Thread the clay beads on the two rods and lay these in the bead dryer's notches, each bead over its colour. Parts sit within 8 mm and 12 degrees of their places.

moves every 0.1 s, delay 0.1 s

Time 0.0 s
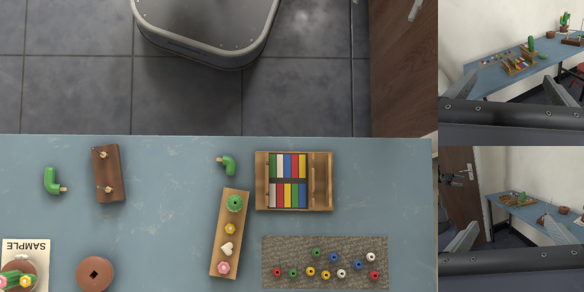C583 R391791397576511436437489423110e399743474 L584808360460517410414528543110e562735414

hold
B504500500
B516498500
R500500499 L500500499 B531497500
B545495500
B553494499
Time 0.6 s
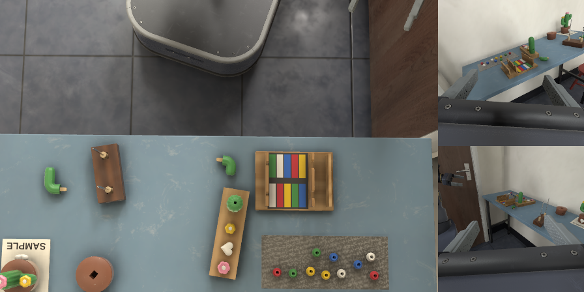C583 R387791389576511436437489423110e396743469 L580808352460516410414528543110e560735408

B557494499
B555494500
B550495500
B539496500
B523498500
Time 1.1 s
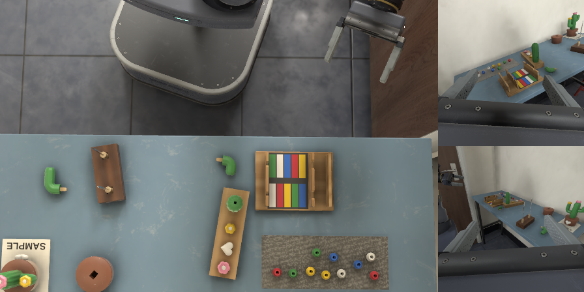C583 R374791363576511436437489423110e384743443 L567808326460517410414528544110e547735382

hold
hold
hold
hold
hold
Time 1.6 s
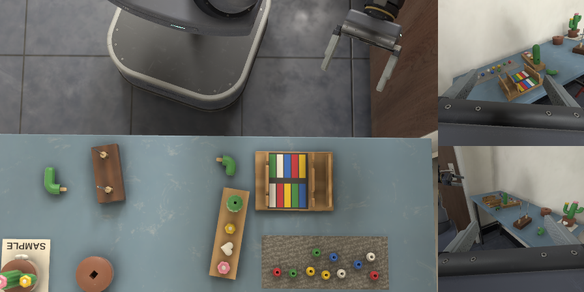C583 R373791361576511436437489423110e381743438 L566808323460517410414528543110e545735377

hold
hold
L504496493502496500496
L507495483504492500489
L506500471506488500500
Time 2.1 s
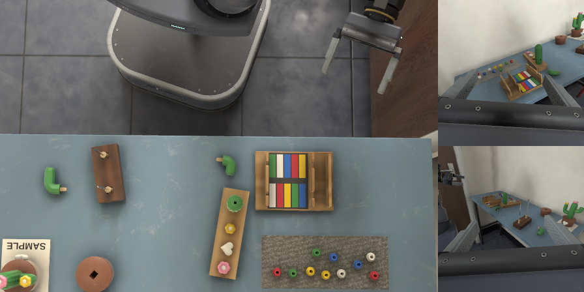C583 R373791360576511436437489423110e381743438 L567807321463518409413527541110e543735378

L505507461508485501484
L503511457509483501500
L501513457509483501493
L499515457509483501500
L498516456509483502493
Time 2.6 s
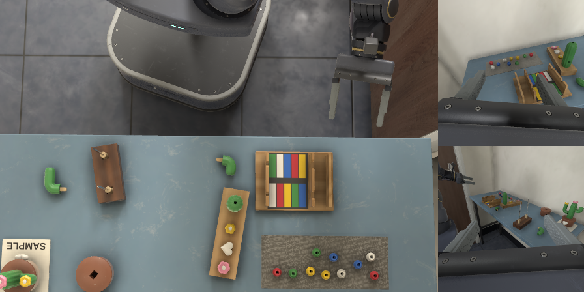C583 R373791360576511436437489423110e381743438 L568812300488532406404522519085e535732381

L497516457508483503500
L496515461508484503500
L496511476506490502500
L498505493
hold
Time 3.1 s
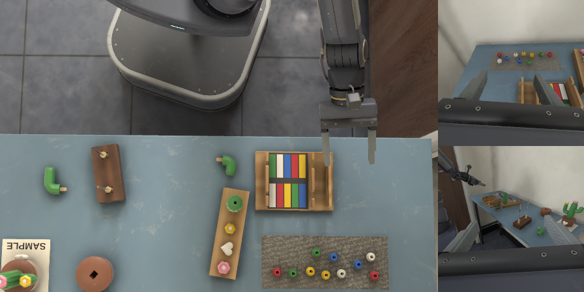C583 R373791360576511436437489423110e381743438 L566819282509543410401517498078e541733380

Le504501503
hold
hold
hold
Le504501503
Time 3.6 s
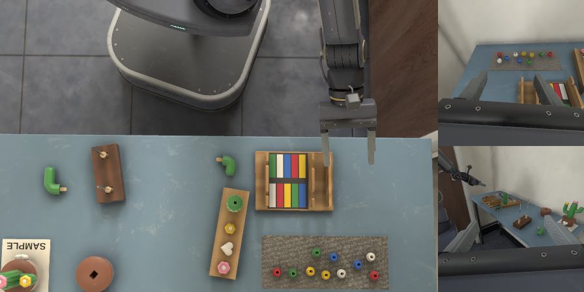C583 R373791360576511436437489423110e381743438 L566819282509543410401517498078e542734381

hold
hold
hold
Le504501503
hold
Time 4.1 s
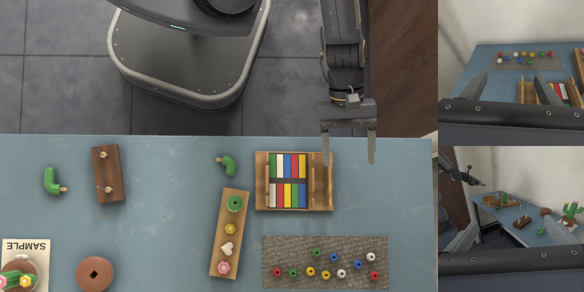C583 R373791360576511436437489423110e381743438 L566819282509543410401517498078e543734381

hold
Le505501504
hold
L499499500e506502504
Le506502504
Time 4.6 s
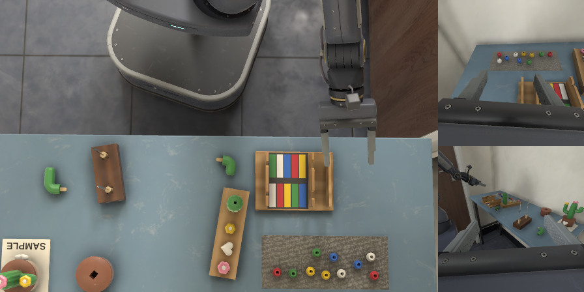C583 R373791360576511436437489423110e381743438 L566819282509543410401517498078e545735383

hold
Le506502505
Le509504507
Le510504507
Le511504507
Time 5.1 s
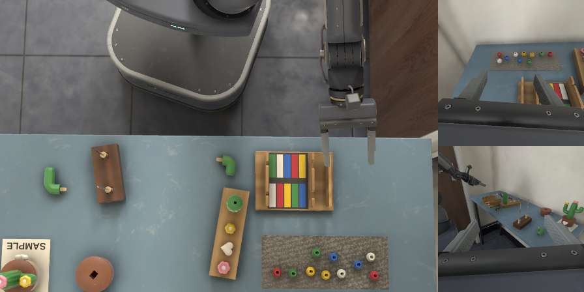C583 R373791360576511436437489423110e381743438 L566819282509543410401517498078e548736385

Le513505508
Le514506509
Le514507510
L500502495501498500493
L498506484503494502500
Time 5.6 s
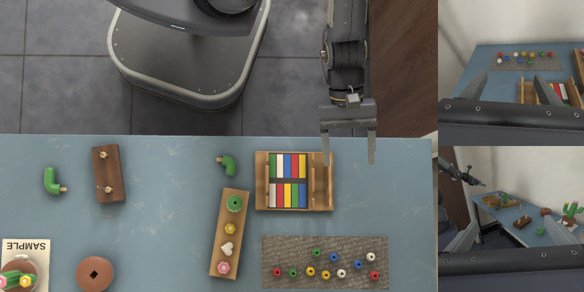C583 R373791360576511436437489423110e381743438 L566819281509543410401516498078e555739390

L496509475505491502500
L494511470505488502500
L493515465506486504491e429501432
L492518461507485505486e434513437
L491519458507484505500e440521443
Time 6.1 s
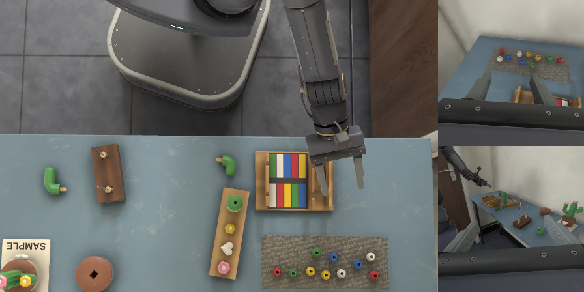C583 R373791360576511436437489424110e381743438 L563826266524553418403512479058e528735362

L489518459507484506493e451525453
L488519460507484507500e466526460
L487520460506484507492
L486521460506483507500
L486521461505484508493e509525469
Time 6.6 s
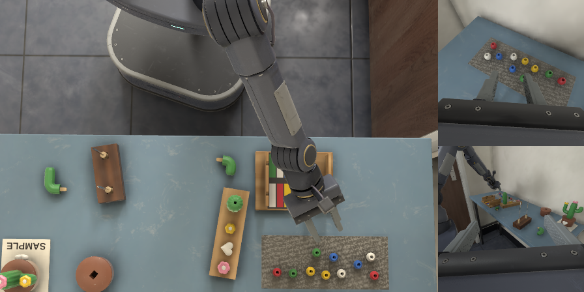C583 R373791360576511436437489423110e381743438 L556836244539566435412506453042e506747337

L485522462505484508500e518527468
L488522467504485507496e519529470
L491520474503489506500e516527475
L495515484502493505500e511520483
L498507493e506511492
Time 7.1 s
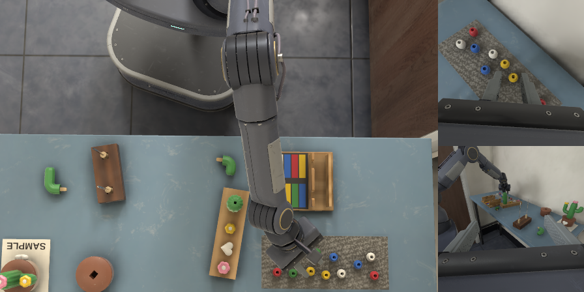C583 R373791360576511436437489423110e381743438 L550848226544576452426501433031e513761321

Le501503498
L500498501499500500500
hold
hold
L503508499e505506495
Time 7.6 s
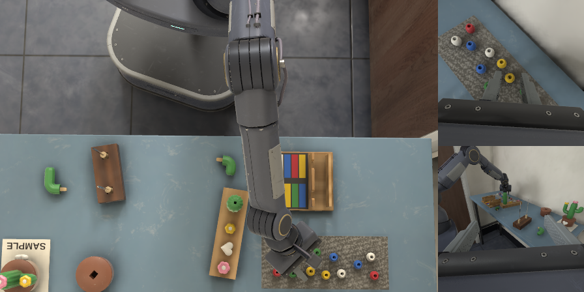C583 R373791360576511436437489423110e381743438 L549849225544576453427500431031e514764319

L506516497e509511492
L507518496e507513491
L505514497500500500500
L503510498
L502506499
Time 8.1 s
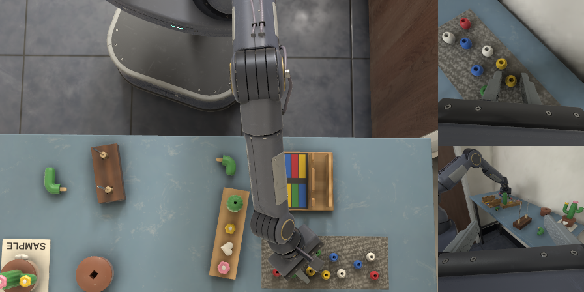C583 R373791360576511436437489423110e381743438 L552856223544576453428500431031e516768316

hold
hold
hold
L500499500500500500485
hold
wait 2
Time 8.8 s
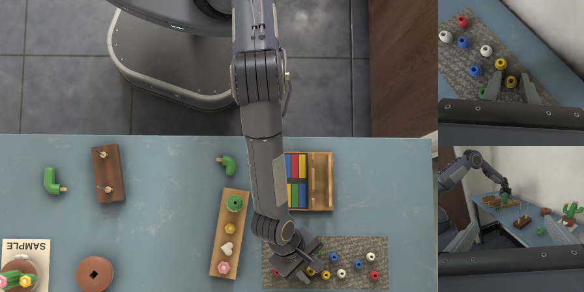C583 R373791360576511436437489423110e381743438 L552857223544576453427500431030e517770315

hold
hold
L499493502500502500496
L496482503500504500500
L489470506500507500500
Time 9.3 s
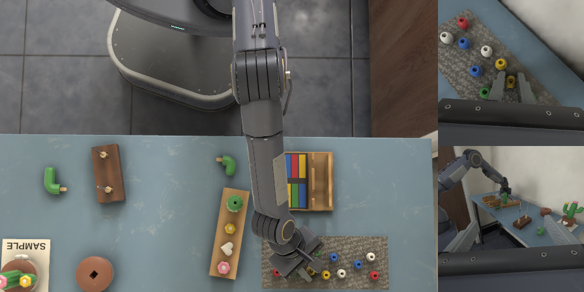C583 R373791360576511436437489423110e381743438 L551856223544576453426500433018e517769316

L479464511500510500500
L470464516500512500500
L464467518500512500500
L461471520500512500500
L459475522500512500500
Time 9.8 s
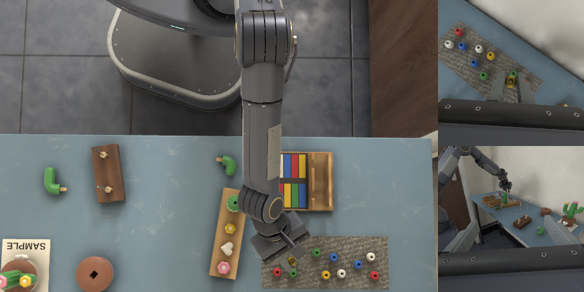C583 R373791360576511436437489423110e381743438 L537838230534576445414500448018e518754328

L457477523500512501500e496478527
L457479523501512501500
L456481523501512500500
L455483523500512500500
L455484524500512500500
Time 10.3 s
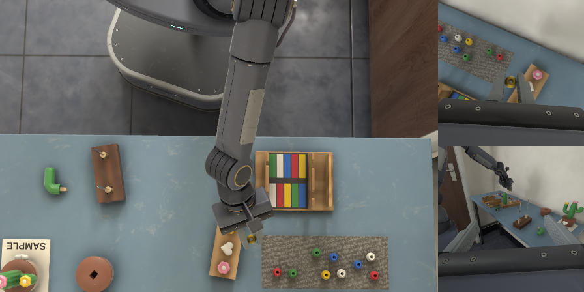C583 R373791360576511436437489423110e381743438 L514827243520576439405500469018e517743343

L456485524500512500500
L454486523500512500500
L455487523500512500500
L455488524500512501500
L455489525500512501500
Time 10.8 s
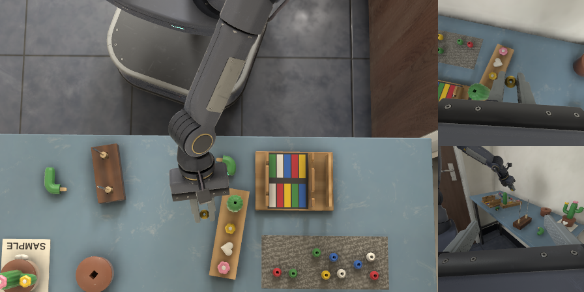C583 R373791360576511436437489423110e381743438 L489819255506576435400500491018e518737353

L453489525501513500500e496496511
L453489525501513500500
L454490524500512500500
L453491525500512500500
L454492525500512501500
